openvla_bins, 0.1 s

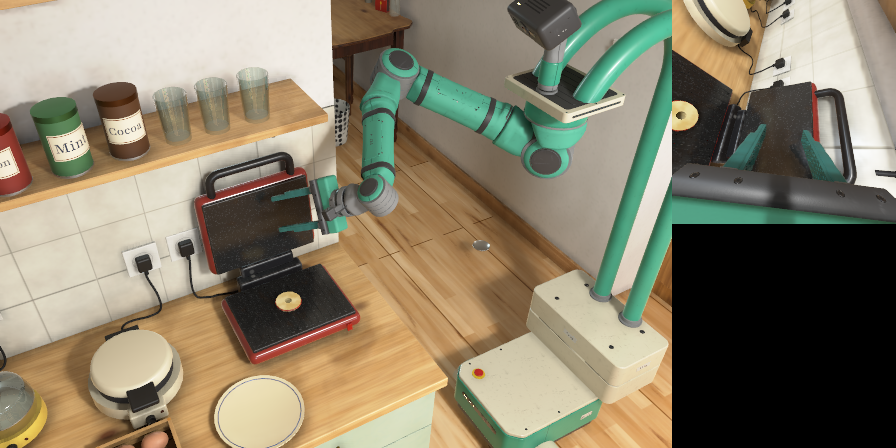R -132 -26 1558, -82 13 56, -23 -97 -12, 65. Camera 1225, -3 -78 -62

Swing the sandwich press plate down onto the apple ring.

127 118 126 141 125 131 124
